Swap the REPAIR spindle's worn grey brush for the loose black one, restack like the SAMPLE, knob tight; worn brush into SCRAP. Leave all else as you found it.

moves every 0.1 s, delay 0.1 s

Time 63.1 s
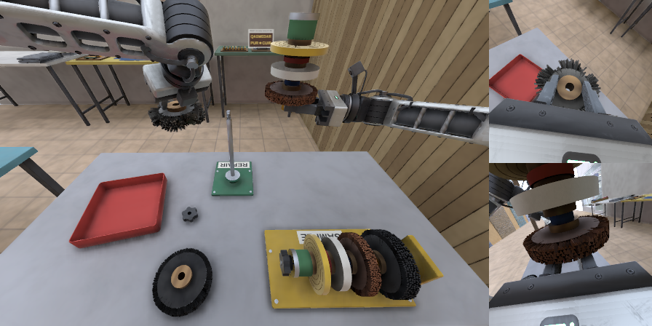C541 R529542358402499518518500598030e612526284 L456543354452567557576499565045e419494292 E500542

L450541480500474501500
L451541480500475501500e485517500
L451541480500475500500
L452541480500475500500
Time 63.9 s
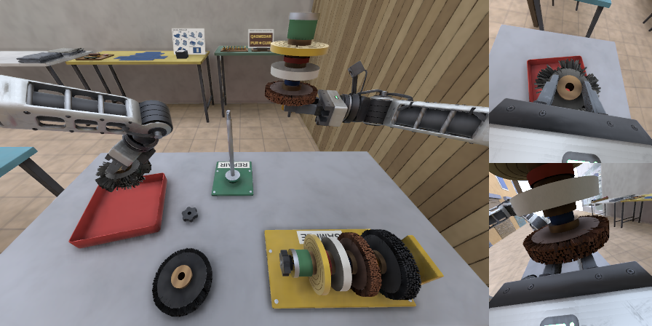C541 R529542358402500518518500598030e612526284 L413579337426567507509500600045e404512291 E500542

L470543487500484500500
L479543491500489500500
L489542495501494500500
L496540497
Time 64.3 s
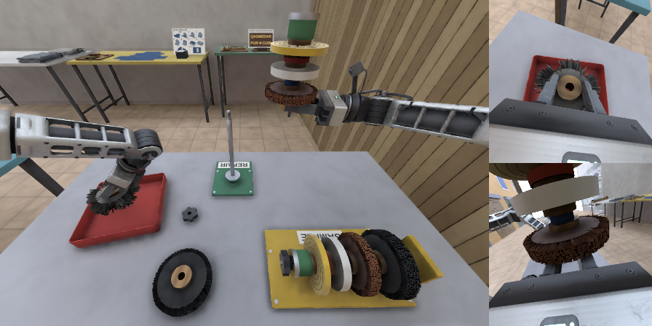C541 R529542358402500518518500598030e612526284 L401599331426567490486500599045e401523291 E500542

L499532499500500500500
L500523500
L501514500
L501507499
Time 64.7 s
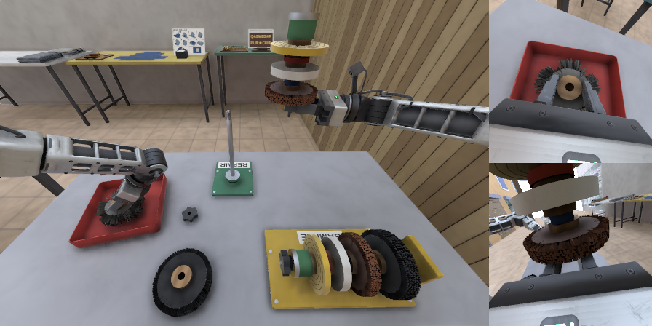C541 R529542358402500518518500598030e612526284 L401612331426567489486500599045e404532293 E500542

hold
hold
L500499500
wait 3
L500500500500500500521
hold
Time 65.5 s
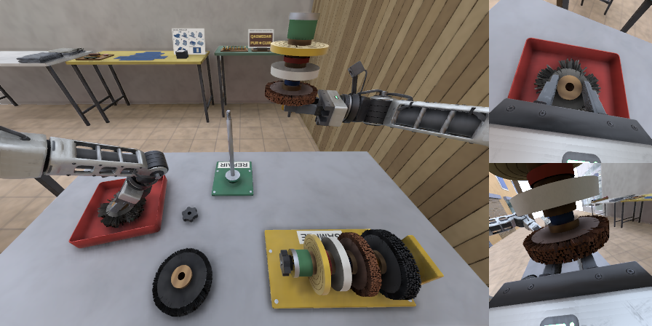C541 R529542358402500518518500598030e612526284 L401613331426567489486500599045e404532293 E500542

L500499500
hold
L500497499
L500493499
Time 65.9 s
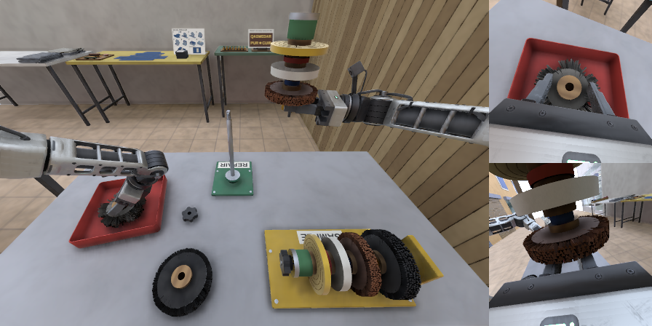C541 R529542358402500518518500598030e612526284 L401613331426567489486500599066e404532293 E500542

L500485499
Re500501500 L502477499500499500500e496484497
L508473494
L516474488500498500500
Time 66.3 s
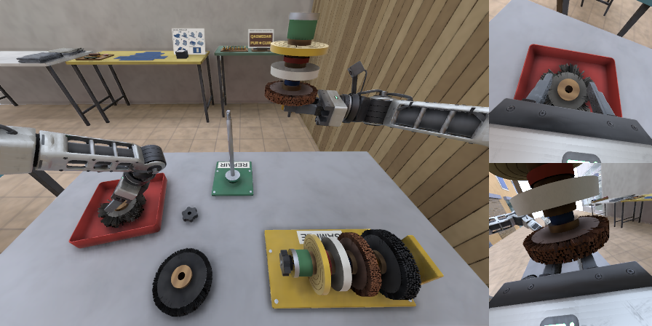C541 R528542358402499518518500598030e612527284 L401607331426567489485500599066e402528292 E500542

L526480481500496500500
L536487475500495500500
L544494470500494500500
L548498466500493500500
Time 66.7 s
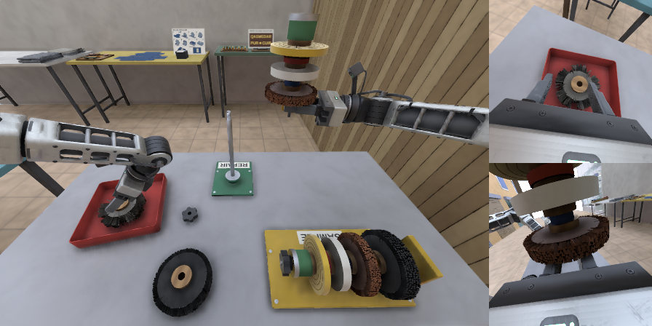C541 R529542358402500518518500598030e612527284 L414597321427567485480500598066e405525294 E500542

L550500465499493500500e528498517
L551501464499493500500e535495519
L551501464500493500500e539494518
L551501464500493500500e540499516
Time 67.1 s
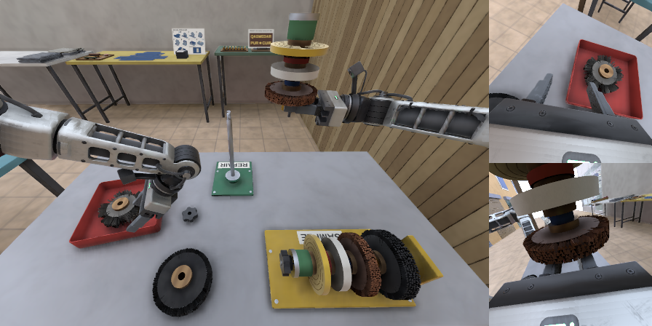C541 R529542358402500518518500598030e612527284 L434597308429567479471500596066e414524299 E500542

L551501464500493500500e538503513
Re500498500 L551501464500493499500e543500511
L548501467500493499500e541501509
L541501472500494500500e534505506
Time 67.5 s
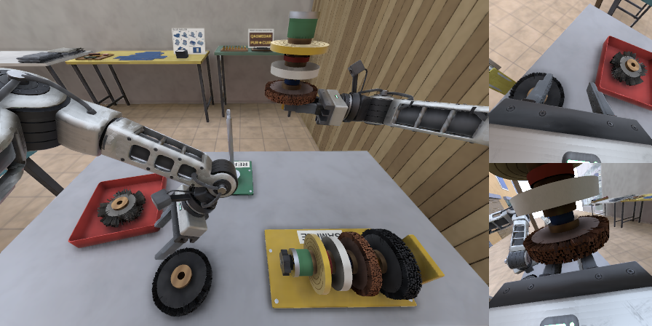C541 R529542358402500518518500598030e612526284 L456597292431567472462500593066e432523305 E500542

L532502478499496500500e527508503
L522501485499497499500
L512500491500498499500
hold
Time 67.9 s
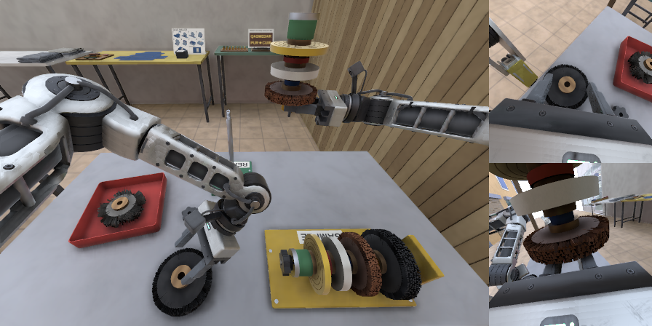C541 R528542358402500518518500598030e612526284 L470597282433567467456500590066e444525307 E500542

hold
L500500501
hold
L499502499
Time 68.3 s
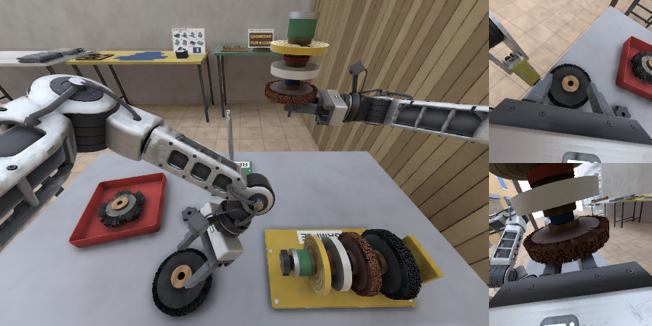C541 R529542358402500518518500598030e612526284 L471597282433567467455500590066e445526307 E500542

L496505499
L492511499
L488518498
L487522497
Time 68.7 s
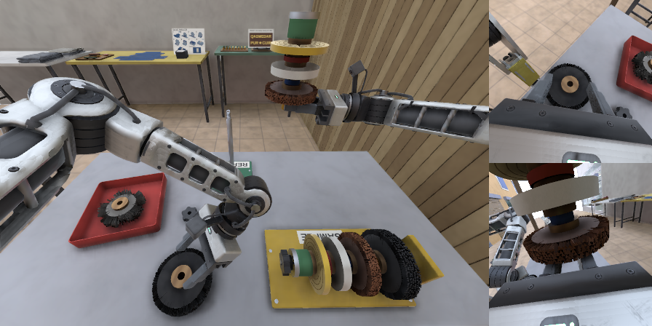C541 R529542358402499518518500598030e612526284 L469600281433567467455500589066e444527307 E500542

L488523497
L490522498
L494518499
L498513499
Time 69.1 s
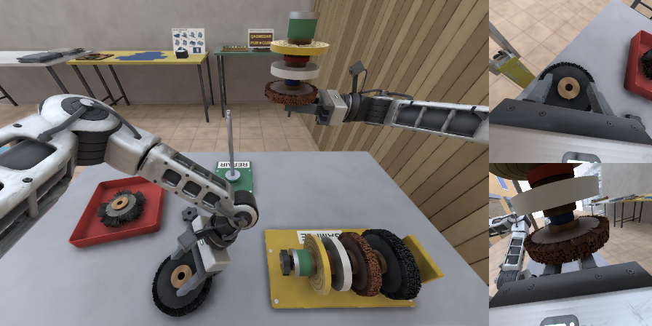C541 R529542358402500518518500598030e612526284 L464610280433567467455500589066e442533307 E500542

L500507500
L500504500500500500473
hold
hold
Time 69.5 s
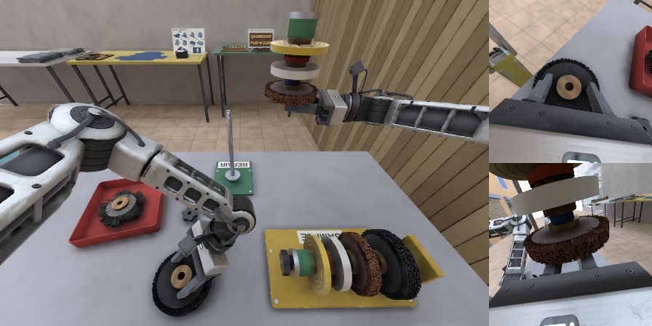C541 R529542358402500518518500598030e612526284 L464614280433567467455500589058e442535307 E500542

hold
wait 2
L500494500
L500487500
L500477501
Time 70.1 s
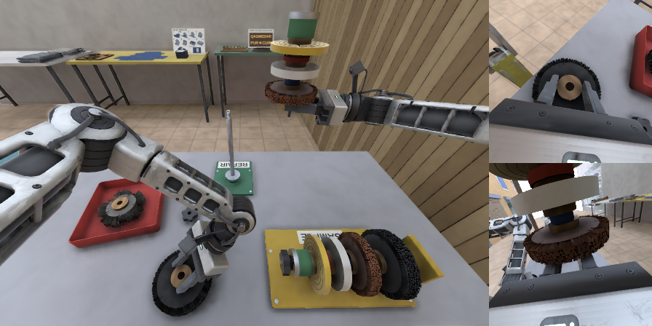C541 R529542358402500518518500598030e612526284 L464612280434567467455500590045e441534307 E500542

L501468503500502500500
L503459509500506500500
L504454516500511500500e504465498
L506452527500518501500e518447494
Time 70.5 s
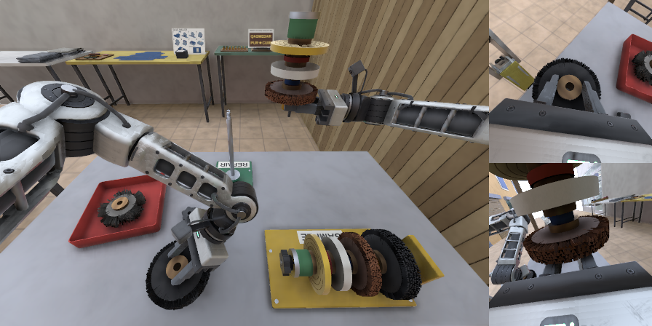C541 R529542358402499518518500598030e612526284 L464600282432567470459500591045e440526307 E500542

L509452535500524501500e527439488
L511451541500528500500e523442482
L511451544500530500500e517446477
L512451545500530500500e511453475
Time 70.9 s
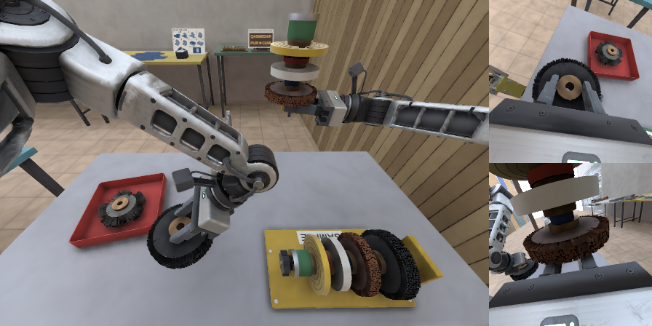C541 R528542358402499518518500598030e612526284 L468579297426567494492500600045e448502302 E500542

L514451545500531500500e505459475
L514451545500531500500e496468478
L514452544500531501500
L515453544500531500500
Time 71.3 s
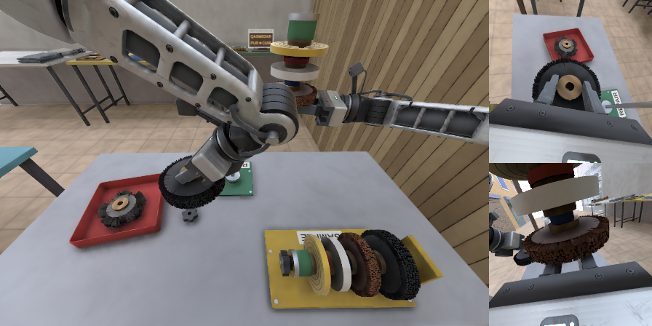C541 R528542358402499518518500598030e612526284 L474558317432567528538500592045e450484291 E500542

L516456544500531500500
L516463545501532500500
L516472545501534500500
L516482545500535501500
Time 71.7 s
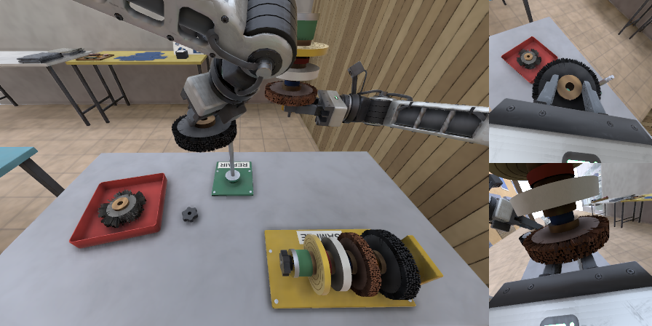C541 R529542358402499518518500598030e612526284 L481539337452567557576500564045e441479287 E500542

L516491543500534501500
L515498540500529500500
L513503535500522499500
L510507527500514500500
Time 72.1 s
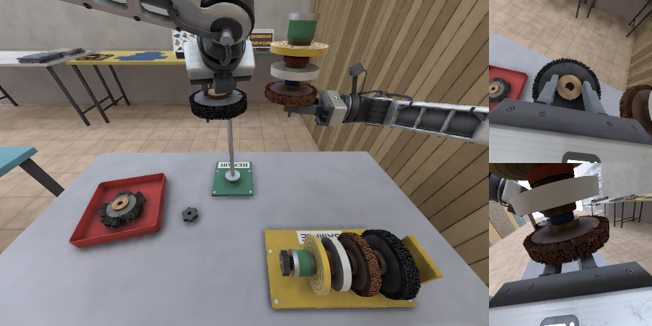C541 R529542358402500518518500598030e612526284 L488533356484567573598500521045e431483289 E500542

L507508519500507500500
L505506512
L503504507
hold
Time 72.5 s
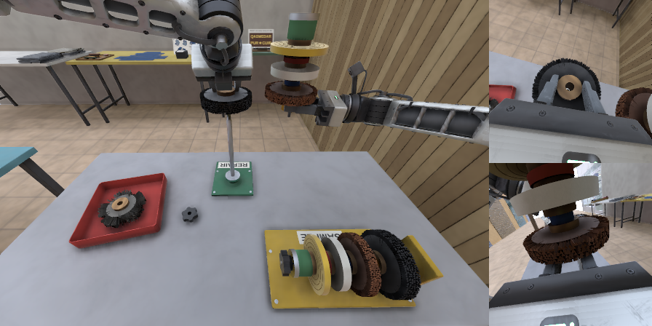C541 R529542358402500518518500598030e612526284 L491536366494567574600500507045e431488292 E500542

L501501500
hold
L500500499
hold
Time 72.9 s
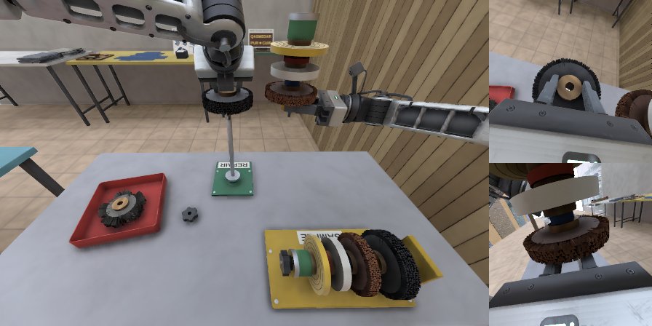C541 R529542358402500518518500598030e612526284 L492536367494567574600500507045e431489293 E500542

hold
L499499499
hold
hold
L500499499
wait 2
L500502499
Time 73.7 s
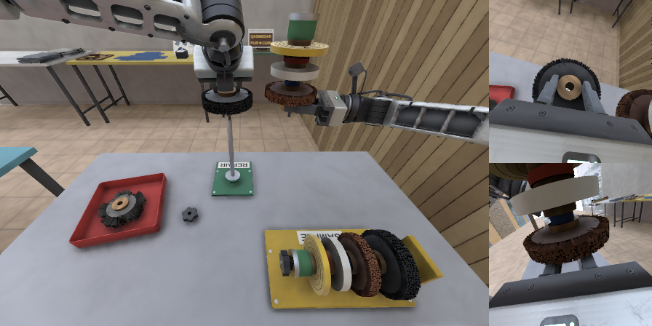C541 R529542358402500518518500598030e612526284 L491536366494567574600500508045e431489293 E500542

L500506499
L500511499
L500515499
L500521500
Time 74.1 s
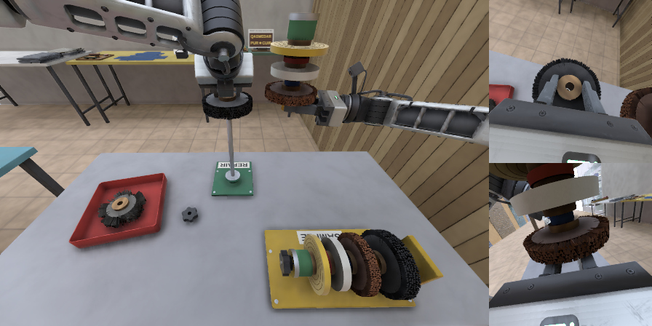C541 R529542358402500518518500598030e612526284 L491540366494567574600500508045e431490293 E500542

L500526500
L500531499
L500536499
L500542499
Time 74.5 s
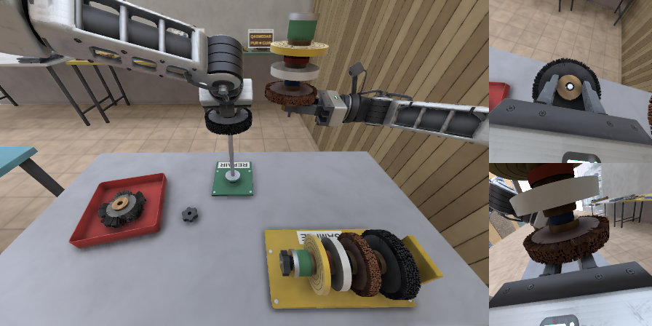C541 R529542358402500518518500598030e612526284 L491553366494567574600500508045e431494296 E500542

L499546499
L500549499
L500550499
L500550499
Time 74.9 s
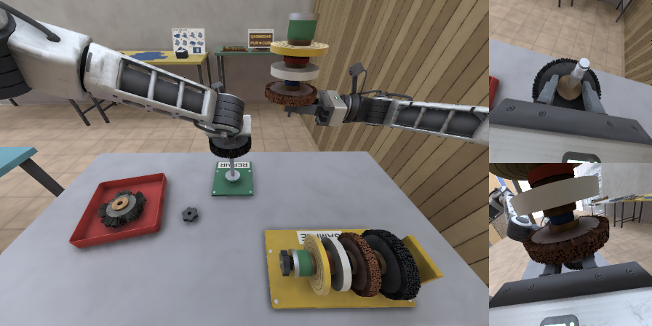C541 R529542358402500518518500598030e612526284 L491574366494567574600500508045e433504301 E500542

L500549499
L500545499
L499539499e508522505
L500529499
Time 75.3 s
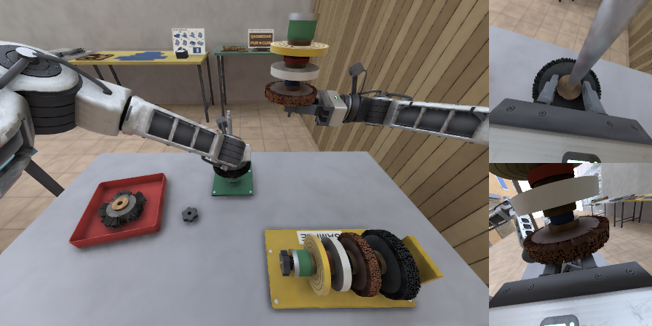C541 R529542358402500518518500598030e612526284 L491597366494567574600500508045e438519306 E500542

L500520499
L500511499
L500505499
L500502499
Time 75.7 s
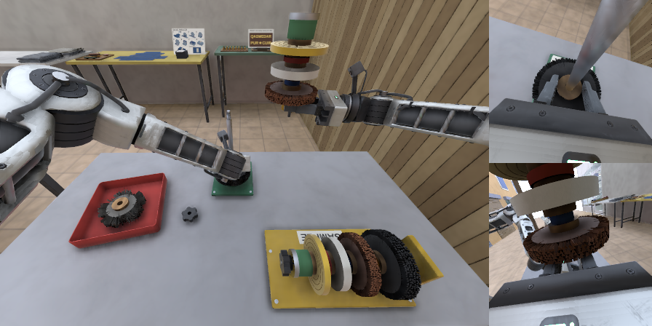C541 R529542358402500518518500598030e612526284 L491603366494567574600500508045e440523306 E500542

hold
hold
L500499500500500500521
hold
hold
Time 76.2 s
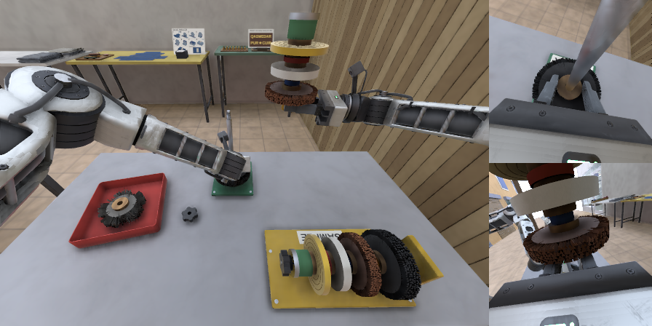C541 R529542358402500518518500598030e612526284 L491603366494567574600500508047e440523307 E500542

hold
L499499499
R498498500 L499497497
R495498501 L500495494
R490499501 L501491488
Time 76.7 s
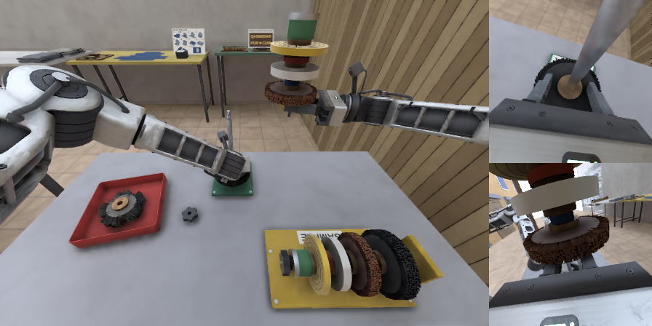C541 R528542358402499518518500598030e612526284 L491603366494567574600500508066e439523306 E500542

R486499502 L501487481
R481499503 L499486471499500500500
R478499504 L497488463496499499508
R474499504 L490495461492497497500
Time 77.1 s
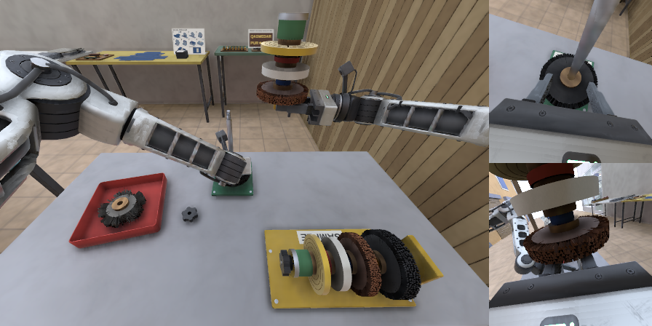C541 R522542359402499518518500598030e609527287 L491598357495567574600500507066e437518306 E500542

R471499504 L481503462486496496500
R469500505 L470512466479494494500
R469500505 L462519470474491493500
R470499505 L457523473470489493500
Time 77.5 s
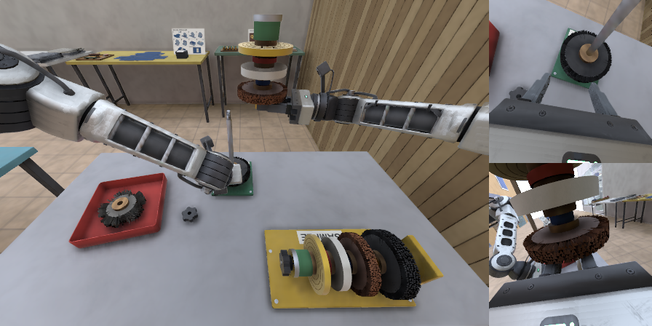C541 R510543361402500518518500598030e602528292 L483599341495581558599496514074e426515303 E500542

R471499505 L456523475469489493500
R474499505e481497511 L461520479473490494500e478506489
R477499504 L468516483478492496500e481507490
R481498503 L478510488484494498500e486510493
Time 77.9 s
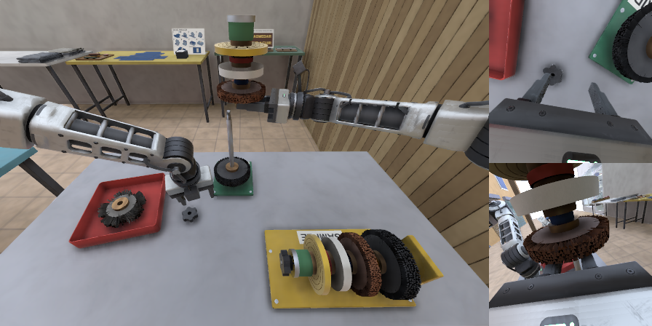C541 R497543364402500518518500598030e594529297 L465609330498598518595496531074e410517296 E500542

R485499502 L486507491489496499500
R490499501 L493502496
R494499501 L498500499499499500500
L500500500500500500500
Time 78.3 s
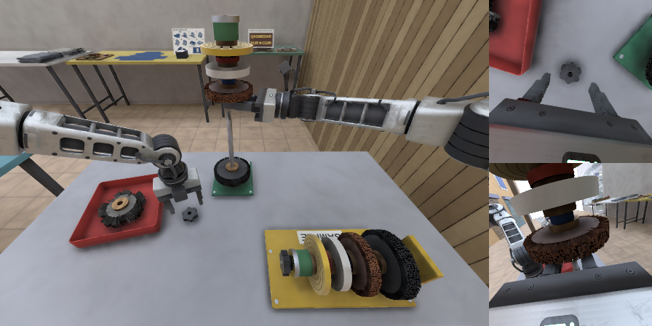C541 R490543365402500518518500598030e589529300 L458612327500600500593500538074e405520294 E500542

hold
R500498499
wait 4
L501499500
hold
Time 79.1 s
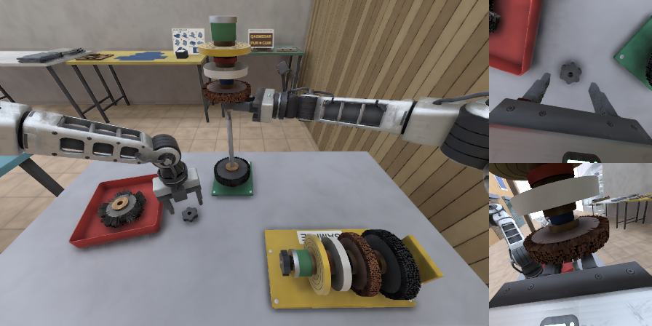C541 R489543365402499518518500598030e588529300 L458612327500600500593500538074e405520294 E500542

hold
hold
R500500500 L499505500500500500492
R500502500 L499510500
